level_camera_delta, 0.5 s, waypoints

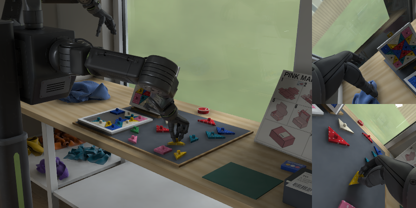R 77 592 1483, 0 100 0, 71 0 70, 6, tips 12 29 105, 20 47 106, 5 48 106, -8 34 51, -17 33 46. L -227 260 1938, 0 100 0, -71 0 -71, 81, tips 13 10 103, 18 -89 104, 3 -90 105, -11 -90 102, -24 -88 86. Base. Camera 624, 0 29 96, 100 0 0

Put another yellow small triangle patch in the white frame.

R499478502500500500494t501508497i499495498m500496498r499502497l500501499 L499500500 B500500500
